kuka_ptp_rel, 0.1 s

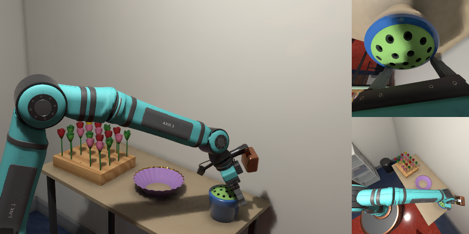R joints 43 11 101 -16 40 31, 609 -572 86, 21 -45 -87, 90 43 0, 100. Base. Camera -539 -761 735, 88 34 -32, 38 -93 6

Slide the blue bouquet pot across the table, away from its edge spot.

PTP_REL {A1 -0.35, A2 -0.87, A3 1.11, A4 -0.33, A5 -0.14, A6 0.61}
